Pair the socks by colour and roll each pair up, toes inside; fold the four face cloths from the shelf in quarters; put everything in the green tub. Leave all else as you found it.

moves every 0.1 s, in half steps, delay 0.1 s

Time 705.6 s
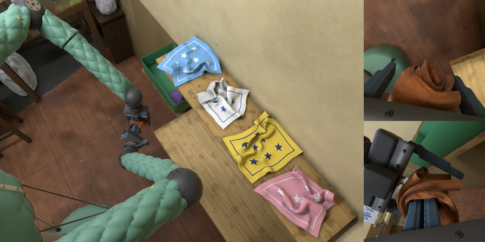C564 R437799394509520598564574479003e493692286 L438809396498599486600501491090e351673445

L496498498
L496498498500500500495
hold
L497496497500500500495
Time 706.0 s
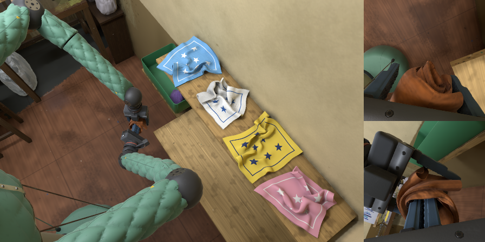C564 R437799394509520598564574479003e493692286 L437810396499599486600500491080e350673445

hold
L499496498500500500495
hold
L500496497500500500495
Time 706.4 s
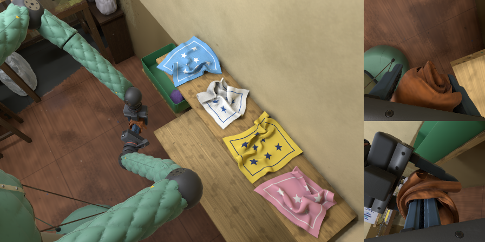C564 R437799394509520598564574479003e493692286 L437809396499599486600500491070e350673445

L499498496
L499498496500500500495
hold
L499496498500500500495
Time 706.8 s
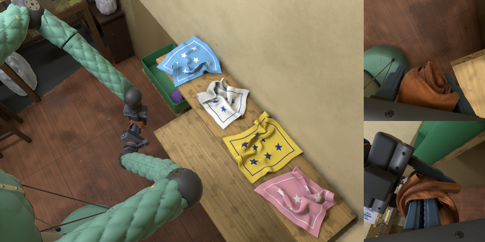C564 R437799394509520598564574479003e493692286 L437810396499599486600500491060e350674445

hold
L499496498503500500495
hold
L499496496500500500495
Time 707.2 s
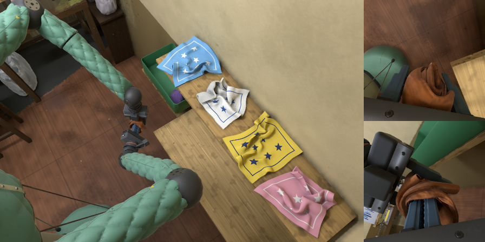C564 R437799394509520598564574479003e493692286 L437810396499599487600500491050e350673445

hold
L499498496500500500495
hold
hold
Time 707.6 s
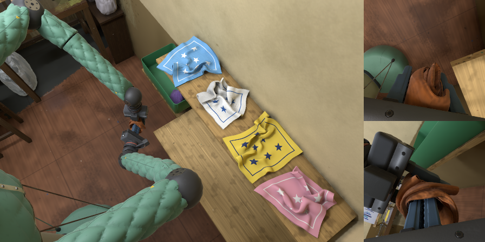C564 R437799394509519598564574479003e493692286 L437810396499599486600500491040e350673445

L499496498500500500495
hold
L499496496500500500495
L499496496
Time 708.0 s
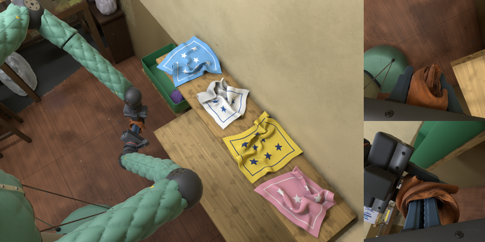C564 R437799394509519598564574479003e494692286 L437810396499599486600500491034e350674445

L499496496500500500495
hold
L499496496502500499495
hold
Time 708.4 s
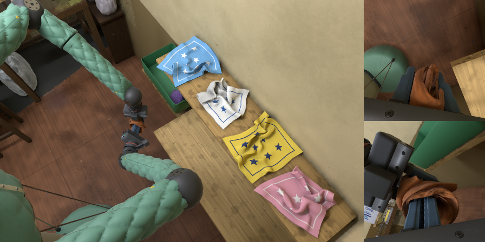C564 R437799393509520598564574479003e494692286 L437810396499599486600500491029e350674445

L499498496500500500495
hold
L499496493500500500495
R498496501501500502500
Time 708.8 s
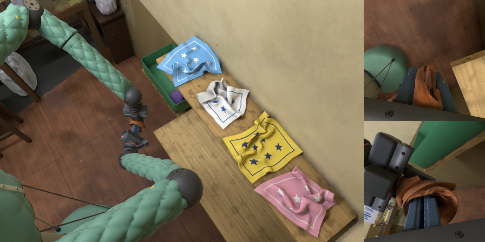C564 R437799393509520598565573479003e494692286 L437810397499599486600500491023e349674445

L500496494503500500495
hold
hold
L499498493500500500500
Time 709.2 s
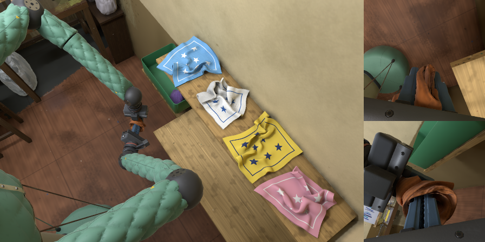C564 R437799393509519598564574479003e494692286 L437810397498599487600500491021e350673445

L499498493500500500495
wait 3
L499496493500500500495
hold
hold
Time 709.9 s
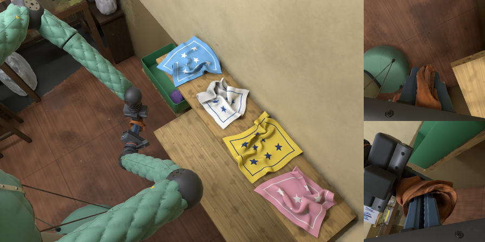C564 R437799393509519598564574479003e494692286 L437810397498599486600501491019e350674445

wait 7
R497496503500500500510
R497496503500500500505 L500498494
R497496503500500500509 L500498494502500499505
L502498496502500499505
R497494503
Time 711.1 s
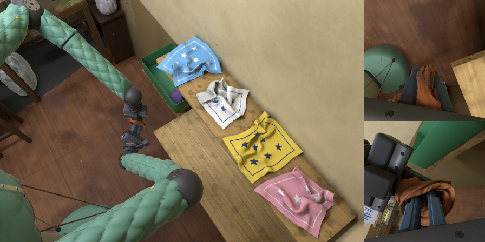C564 R437799393510520598564574479012e494692286 L437810397499599486600500491018e349674445

L500498497
L500498497500500500505
hold
L500498497
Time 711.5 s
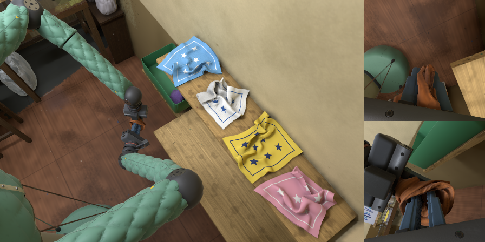C564 R438799393510520597564574478012e494692286 L437810397499599486600500491016e349674445

L502498499
L501500502
L501500504
L501500504503500500505
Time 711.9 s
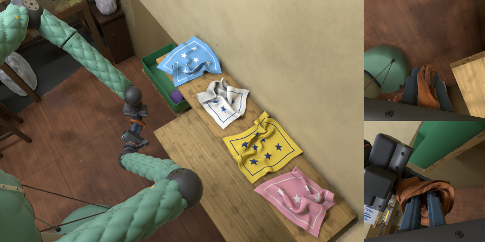C564 R437799394510520598564574478012e494692286 L437810398499599486600500491016e349674445

L501500507
L501500507500500500500
L501500510
L501500510500500500505
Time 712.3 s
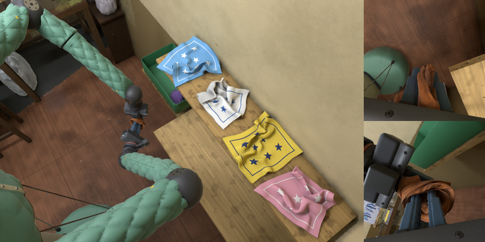C564 R437799394510520598564574479012e494692286 L438810400499599486600500491015e349674445

L499498511
L500498513
L500500516e513502497
L500500516e513504497
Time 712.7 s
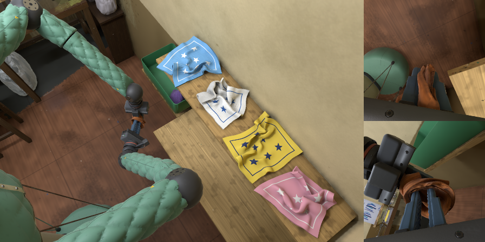C564 R437799394509520598564574479012e494692286 L438811403498599486600500491015e348674445

L502500514
L502500517
L501500520
L501502520
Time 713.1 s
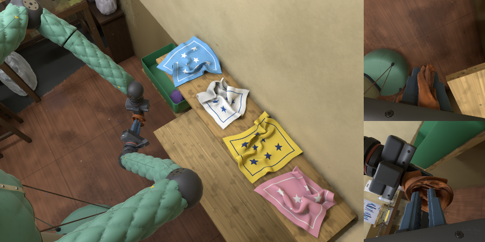C564 R437799394509520598564574479012e494692286 L438812407498599486600500491015e348674445

L501502520
L501500520
L500500518
L500500516
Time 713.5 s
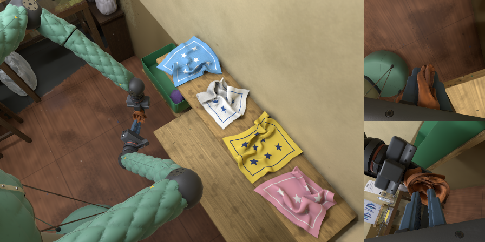C564 R437799394509520598564574479012e494692286 L439813412498599486600500491015e347674445

L500500513
L499498508
L498498504
hold
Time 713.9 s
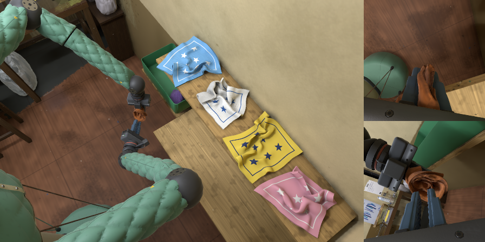C564 R437799394509520598564574479012e494692286 L439813415498599486600500491015e347675445

L500496497
hold
hold
L497494500500498500500
L495490504500494500500
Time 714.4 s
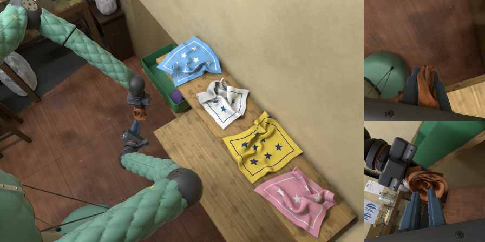C564 R437799394509520598564574479012e494692286 L439813415499599486600500491015e347675445

L492482512497488500500
L489476518496482501500
L485470526494474502500
L484466530493470504500
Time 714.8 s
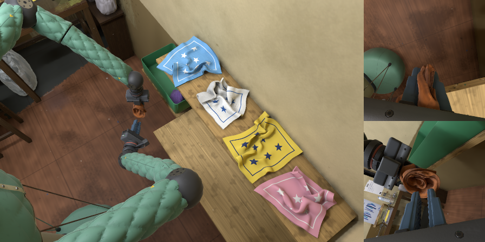C564 R437799394509520598564574479012e494692286 L437810419500599484600501501015e343673446

L483464536490466504500e473490505
L485460537490464504500e477492504
L484458540490462504500
L484458540488460505500
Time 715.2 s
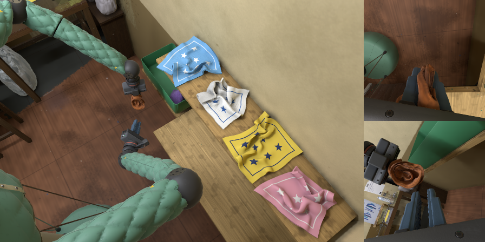C564 R437799394509520598564574479012e494692286 L434803427502597477596504526015e335670448

L486462539488462505500
L487462537488464505500
L489466533488466505500
L494470529490468506500
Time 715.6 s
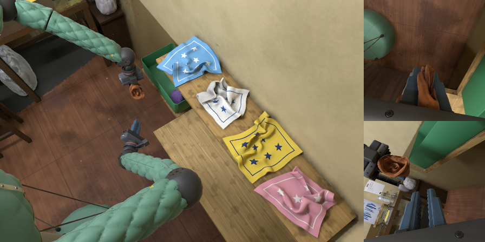C564 R437799394509520598564574479012e494692286 L431795436506595470586511550015e326668449

L498474525491472505500
L501476526488472505500
L502480524488472505500
L505480524487474506500
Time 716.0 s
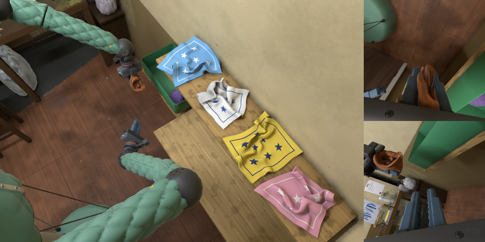C564 R437799394509520598564574479012e494692286 L431791442509593463573519566015e321667449

L508478525487474506500
L509478526487472506500
L514478528485472507500
L515478529484472506500
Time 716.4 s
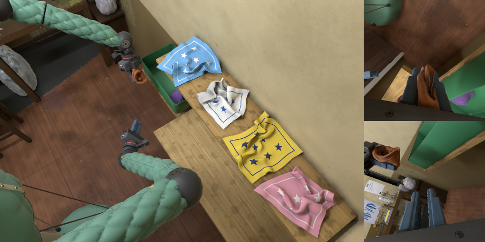C564 R437799394509520598564574479012e494692286 L433787448513589457558529577015e321668449

L518480527484472506500
L518482527482472507500
L521484527484474509500
L521486527485476507500
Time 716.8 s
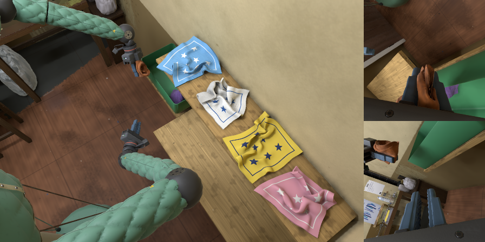C564 R437799394509520598564574479012e494692286 L437784454518584449540542582015e323670449

L524484524485476507500e546518495
L525486520487476506500e546518495
L527488519487478506500
L526492517487480506500
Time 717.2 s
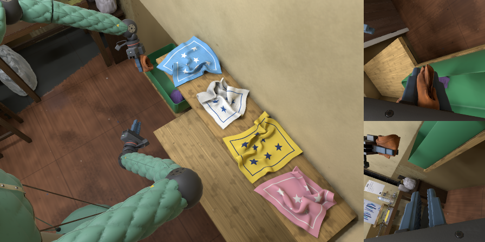C564 R437799394509520598564574479012e494692286 L443782461524579443522553582015e329672448

L529492515487480506500
L530494516487480506500
L534496515487482509500
L538496517485482510500
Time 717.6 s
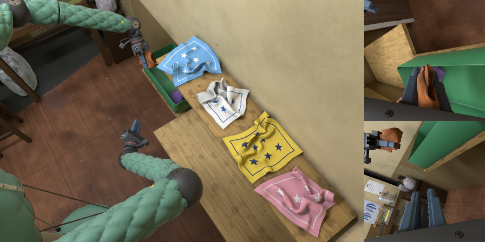C564 R437799394510520598564574479012e494692286 L449781464528574439510561579015e333674447

L544494517485480510500
L543496516485480510500
L544496515485482510500
L543496516487482509500
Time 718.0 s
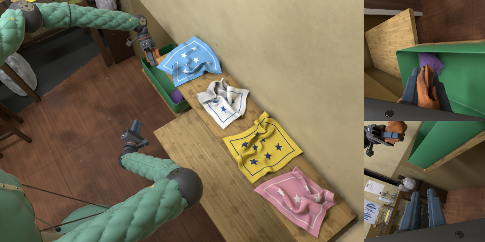C564 R437799394510520598564574479012e494692286 L458781469531569435494570572015e344679445

L540496516487482509500
L539496514488484510500
L537496513488486510500
L536494511489486509500
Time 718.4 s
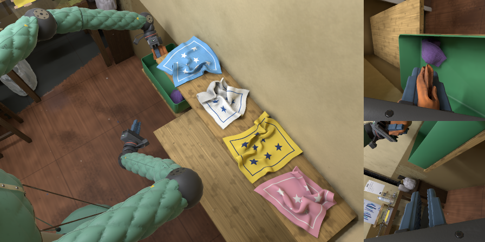C564 R437799394510520598564574479012e494692286 L467781473534565432482575563015e356684441

L528496508491488508500
L522496504492490507500
L513494500494494505500
L509494498497496503500
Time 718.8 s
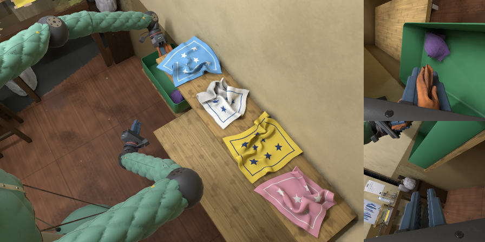C564 R437799394509520598564574479012e494692286 L473781475536562430473578556015e367689436

L502494496498498501500
hold
hold
hold
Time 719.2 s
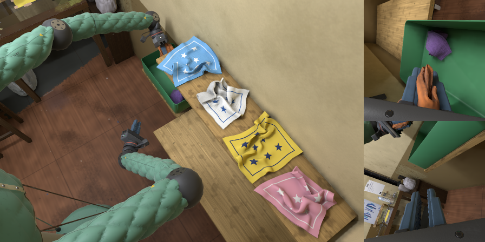C564 R437799394509520598564574479012e494692286 L474781476536561430472579554015e370691434

hold
R500498497 L498492494
R500502497
R499506496e495516504 Le545530472
R497510497e495520504 Le537530479
R499516498e495524504 Le534532481
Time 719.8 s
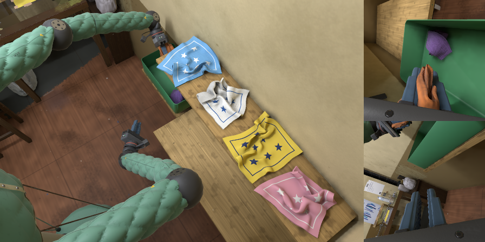C564 R437800394509520598564574479012e494694286 L474781476536562430472579555015e370690435

R499518498e495528504 L496492495e534534481
R500524497e497532503 Le531536484
R500526497e497536503 Le528536486
R500530497e495540504 Le526538488
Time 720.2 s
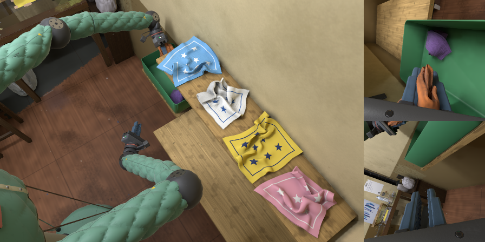C564 R437805394509520598564574479012e494698286 L474781476536562430472579555015e367691437

R497534497e495542504 L499494496e525540489
R497538497e495546504 Le525540492
R499538498e495548504 Le523538493
R500538497e497548503 Le522538492
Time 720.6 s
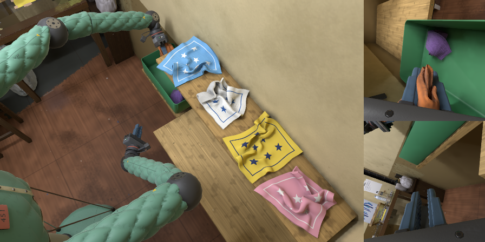C564 R437813394509520598564574479012e494706286 L474781476536562430472579555015e364694439

R500542497e494550502 Le520540493
R500542497e494550502 Le522540492
R499542498e493550504 Le525540492
R497544497e493552504 Le525538492
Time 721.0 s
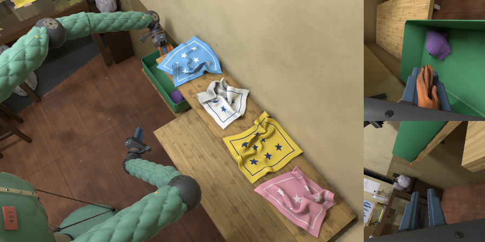C564 R437822394509520598564574479012e493715286 L474781476536562430472579555015e360697442

R500542497e494550502 L499496496e523538493
R500540497e495548504 Le523540493
R500538497e495546504 Le522540495
R499534498e497546503 Le522540495
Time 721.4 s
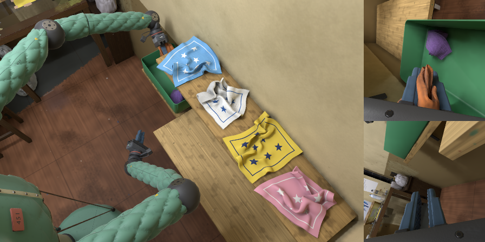C564 R437832394509520598564574479012e493724286 L474781476536562430472579555015e357700444

R499534498e497546503 Le522540495
R500530497e498540504 L497496497e523538493
R500526497e495536504 Le526536493
R499522498e495532504 L500496497e528532492
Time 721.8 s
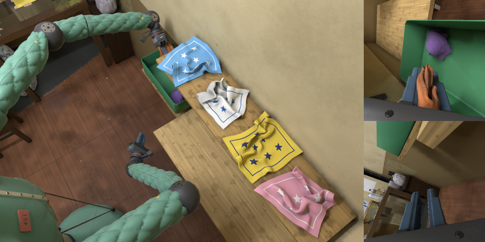C564 R437840394509520598564574479012e494734286 L474781476536562430472579555015e354705445

R497520497e494528505 Le528530489
R499516496e494524505
R500510497e496518501
hold
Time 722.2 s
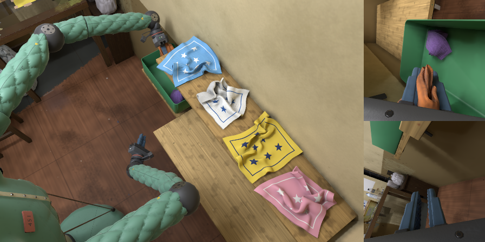C564 R437844394509520598564574479012e494737286 L475781476536562430472579555015e353707445

L497496497500498500500
R499498498
hold
hold
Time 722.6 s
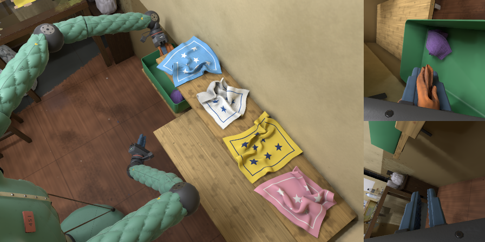C564 R437845394509520598564574479012e494738286 L474781476536561430471579554015e353707446

hold
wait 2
L505502493
L511508491
L521518487
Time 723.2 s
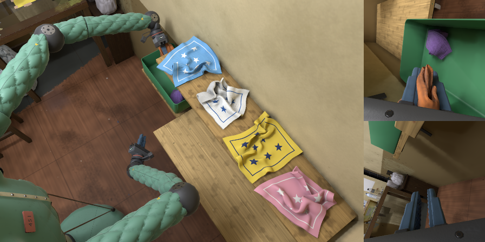C564 R437845394510520598564574479012e493738286 L475782475536561430472579554015e353707445

L528526484
L534532478
L536534477
L536532474
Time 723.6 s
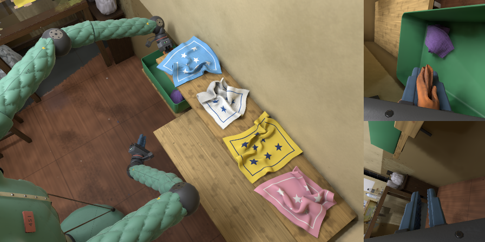C564 R437845394509520598564574479012e493738286 L483789472536561430472579554015e362713442

L532530473
L529524470
L531522465
L533522461
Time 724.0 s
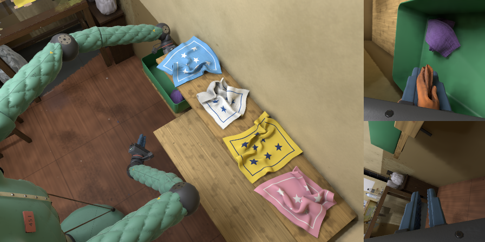C564 R437845394509520598564574479012e493738286 L489796466536561430471579554015e368717440

L534522457
L536522456
L536522453
L533520456
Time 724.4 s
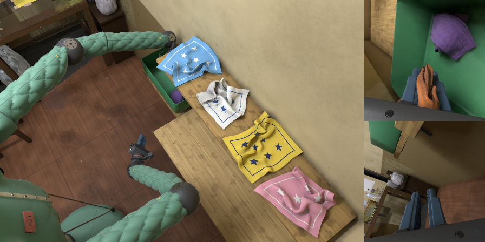C564 R437845394509520598564574479012e493738286 L496801459536561430472579554015e372719438

L533520456
L528518460
L525520462
L519518470
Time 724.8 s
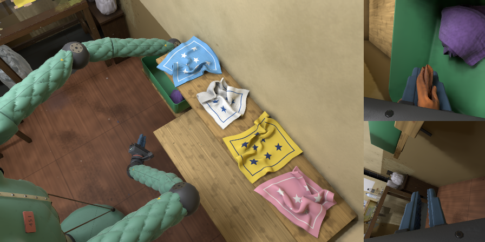C564 R437845394509520598564574479012e493738286 L503806451536561430471579554015e377722435

L515516474
L508516482
L505518485
L504518489
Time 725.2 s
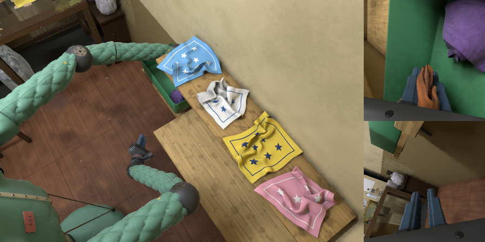C564 R437845394509520598564574479012e493738286 L506810447536561430471579554015e380725433

L504516489
L503514492
L500512494
L497512497
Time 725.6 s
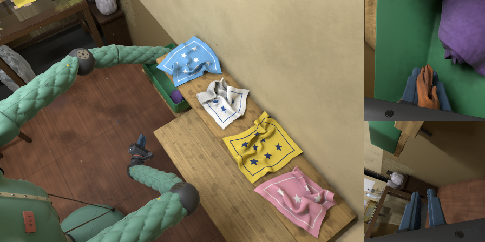C564 R437845394509520598564574479012e493738286 L507815445536561430472579554015e383728431

L494512500
L493514501
L493514504
L493512504
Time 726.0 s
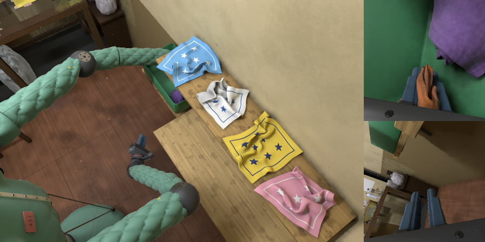C564 R437845394509520598564574479012e493738286 L506819446536561430471579554015e383730430

L493508504
L494504502
L496502501
hold
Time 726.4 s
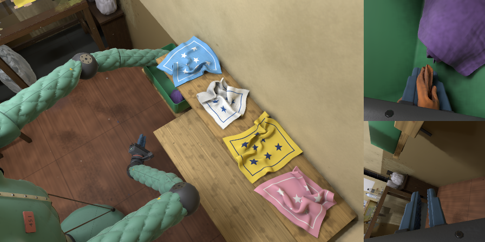C564 R437845394509520598564574479012e493738286 L506821447537561430472579554015e384732429

L496496498
hold
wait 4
L498496494500500500510
L498494494500500500505
